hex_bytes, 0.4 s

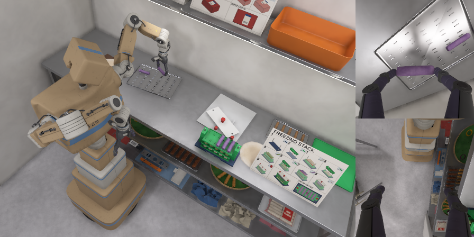R -168 1172 752, 0 100 0, 53 0 85, 126, tips 0 -74 146, 0 74 147. L 4 1276 1453, 0 100 1, -56 -1 83, 79, tips 0 49 146, 0 -47 147. Base. Camera 1414, 7 78 62, 100 -9 0

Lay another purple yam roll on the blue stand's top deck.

8008008008008008000008008008008008008008712C073780A80FDDE8168008008008008107FB800800800
